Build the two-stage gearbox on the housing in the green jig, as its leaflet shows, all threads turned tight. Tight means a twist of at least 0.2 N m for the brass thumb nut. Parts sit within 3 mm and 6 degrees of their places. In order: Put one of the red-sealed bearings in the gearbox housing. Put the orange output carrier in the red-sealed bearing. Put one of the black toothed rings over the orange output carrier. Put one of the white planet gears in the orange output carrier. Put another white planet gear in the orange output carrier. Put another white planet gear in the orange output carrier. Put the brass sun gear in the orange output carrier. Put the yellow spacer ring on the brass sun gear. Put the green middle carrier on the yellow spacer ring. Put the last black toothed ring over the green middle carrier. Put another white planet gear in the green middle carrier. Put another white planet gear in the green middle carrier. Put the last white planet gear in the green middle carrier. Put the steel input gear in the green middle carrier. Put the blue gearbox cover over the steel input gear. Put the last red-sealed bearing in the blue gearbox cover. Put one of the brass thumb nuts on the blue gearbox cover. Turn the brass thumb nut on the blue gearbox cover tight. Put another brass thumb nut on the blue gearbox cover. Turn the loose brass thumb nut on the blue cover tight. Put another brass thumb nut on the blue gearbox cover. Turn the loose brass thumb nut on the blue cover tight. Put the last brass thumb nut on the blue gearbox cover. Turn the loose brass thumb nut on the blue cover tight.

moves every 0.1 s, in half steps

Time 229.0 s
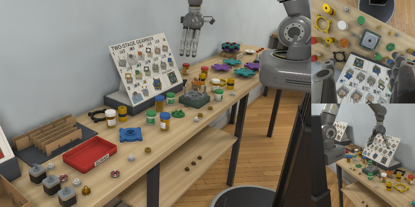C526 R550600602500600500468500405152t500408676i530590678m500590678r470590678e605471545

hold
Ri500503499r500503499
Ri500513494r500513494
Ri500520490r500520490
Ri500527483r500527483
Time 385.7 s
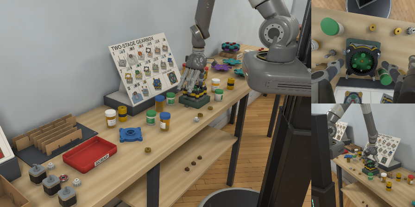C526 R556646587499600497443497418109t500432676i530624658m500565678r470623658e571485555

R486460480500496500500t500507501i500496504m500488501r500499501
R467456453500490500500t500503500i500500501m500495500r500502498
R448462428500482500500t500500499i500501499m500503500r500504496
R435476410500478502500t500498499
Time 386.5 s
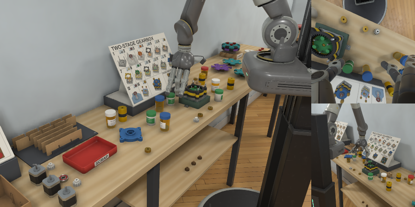C526 R533636556498600497466496406106t500434676i530622659m500563679r470622660e568478531

R428500399499476504500r500505496e479506451
R429500401499476504500e479508453
R426500400497476505500r500503498e477512453
R426500400499476504500e477514453
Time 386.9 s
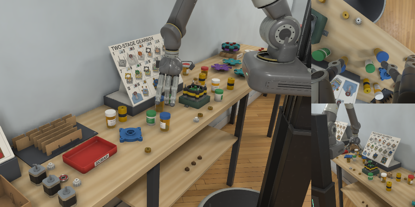C526 R517636533497600495485495401106t500434676i530622659m500563679r470626656e563480519

R426500400499476504500e477516453
R428498399499478504500
R426498400499478504500
R427500402499476504500
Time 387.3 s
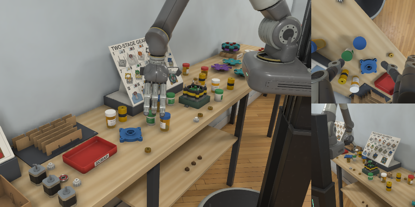C526 R501636510495600494502495400106t500434676i530622659m500563679r470624658e558484507

R427500402499476504500
R428500399499476504500
R428500399501476504500e474534450
R426500400501476504500e476538447
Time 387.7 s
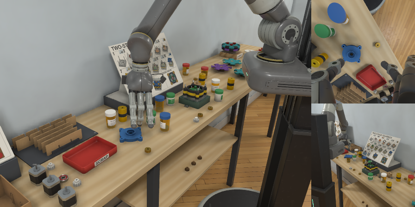C526 R485636488494600494521495402106t500434676i530622659m500563679r470624658e552491497

R426500400499476506500e475540454
R427500402499478506500
R427498402499478504500
R428500399501476504500
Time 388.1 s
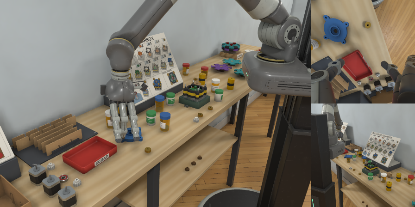C526 R471636468493599493536496407106t500434676i530622659m500563679r470624658e546501487

R426500400501476506500
R428500399499476506500
R430504405499478506500
R435518412499480506500
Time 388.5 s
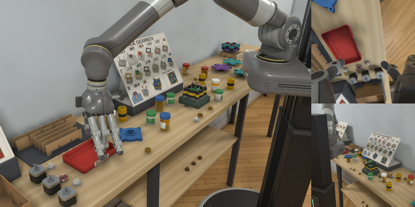C526 R455636446492599492553498415106t500434676i530622659m500563679r470624658e539517478

R440532420499482506500
R451552436501484504500
R465574454501488504500
R479576475499494504500
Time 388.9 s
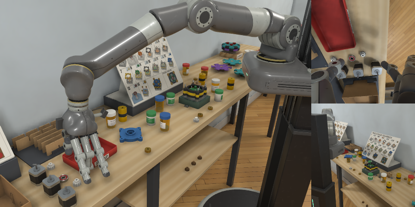C526 R443645430491599492564500423106t500434676i530622659m500563679r470624658e533543472

R490560492
R496534501
hold
hold
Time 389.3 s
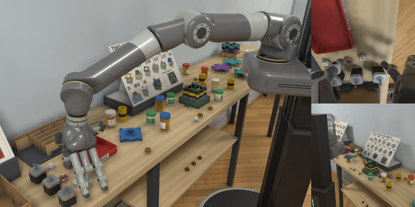C526 R441656427490599491565500424106t500434676i530622659m500563679r470624658e532551472

R500498500
R500500500
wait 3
Rt500506500i500503497m500495500
Rt500512500m500489500
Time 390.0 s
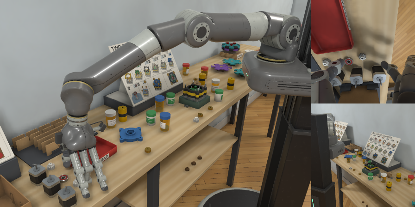C526 R441656427489599491565500424104t500435676i530622659m500562678r470624658e532550472

Rm500489500
Rt500508500i500503497m500489500
Rt500505500m500489494
Rt500505500m500488490
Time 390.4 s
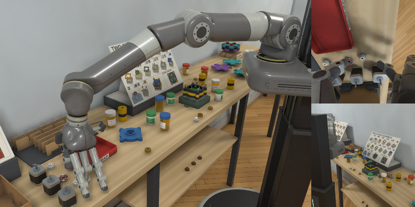C526 R441656427489599491565500424079t500445676i530621660m500547677r470624658e532550472

Rt500506499m500487483
Rt500511491m500488487
Rt500512487m500490493
Rt500512484m500490498
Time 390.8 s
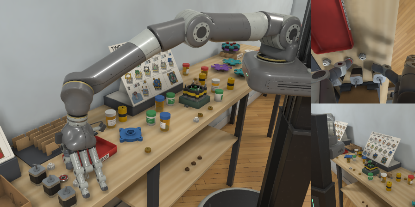C526 R441656427489599491565500424051t500457669i530621660m500531661r470624658e532550472

Rt500511488m500487499
Rt500507494m500489500
Rt500505498m500495500
Rt500504500m500497500
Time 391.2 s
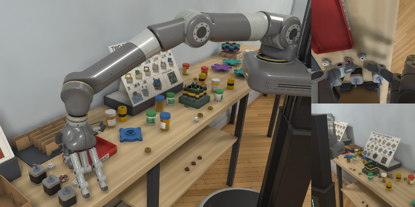C526 R441656427489599491565500424028t500468657i530621660m500519660r470624658e532550472

Rt500504501
Rt500504501
Rt500507501
hold
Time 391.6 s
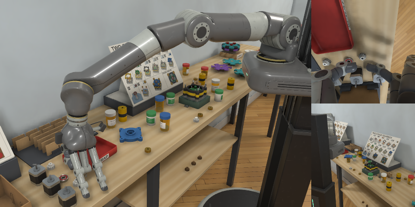C526 R441656427489599491565500424021t500473658i530621660m500518660r470624658e532550472

Rt500506500
Rt500505500
Rt500501499i500503497m500497499r500500499
Rt500500499i500504497m500499500r500501499
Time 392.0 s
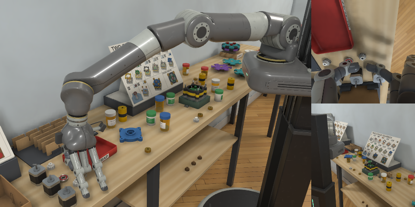C526 R441656427489599491565500424015t500479658i530621660m500517660r470623658e532550472

Rt500501500i500505496m500501500r500502498
Ri500504497m500501500r500505496
Rr500504497
Rt500501500r500502498
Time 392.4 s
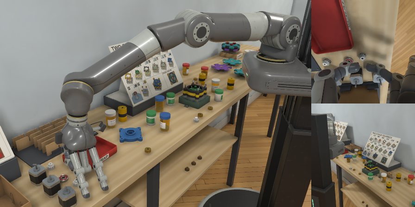C526 R441656427489599491565500424014t500479658i530624657m500517660r470625657e532550472

hold
R500504500
R500516500
R500526502
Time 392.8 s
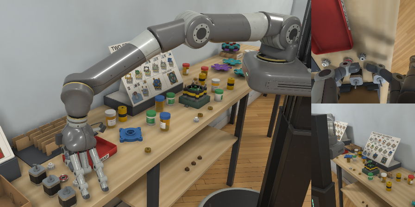C526 R441658427489599491565500424014t500480658i530625657m500517660r470623659e532552472

R498530502
R500530502
R500524500
R500516500
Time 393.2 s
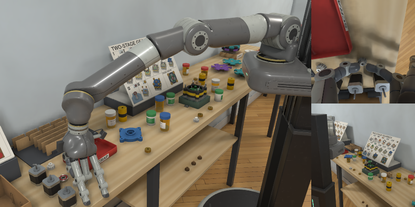C526 R441664428489599491565500424014t500480658i530625657m500517660r470623659e531557472

hold
hold
hold
hold
Rt500505500m500495500r500502498
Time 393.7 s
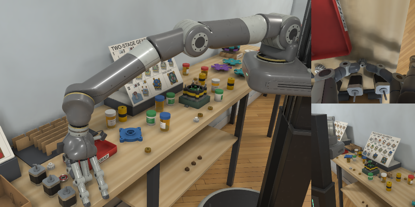C526 R441665428489599491565500424014t500480658i530625657m500517660r470623659e531558472

hold
Rm500495500
Rt500504500m500495500
Rt500500499m500498499
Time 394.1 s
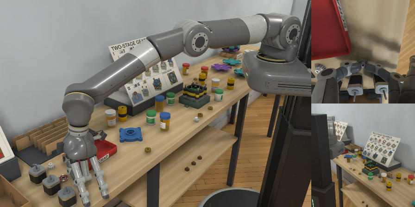C526 R441665428489599491565500424006t500484658i530625657m500513661r470622659e531558472

Rt500502498i500495504m500496497r500500499
Ri500493506m500494496r500495504
R500496500i500492506m500495497r500492506
R500492500t500504498i500492506m500494497r500493505
